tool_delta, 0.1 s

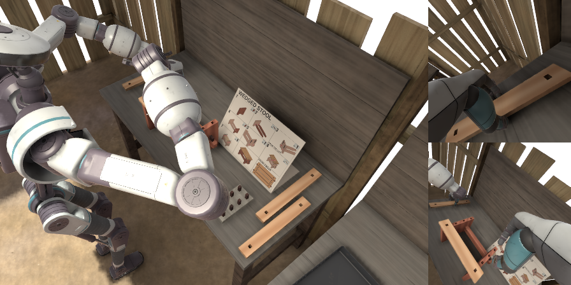R -158 844 901, 1 100 0, 46 0 89, 16, tips 21 32 153, 23 84 155, 8 54 93. L -377 1299 1530, 0 100 0, 58 0 -81, 47, tips 21 -25 153, 30 -92 154, 5 -93 154. Base. Camera 1323, 0 79 61, 100 0 0

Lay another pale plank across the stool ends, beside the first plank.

R500499500t500500500i500500500m500500500 L498508482500500503485t501480496i500514497m500507499 B500500500
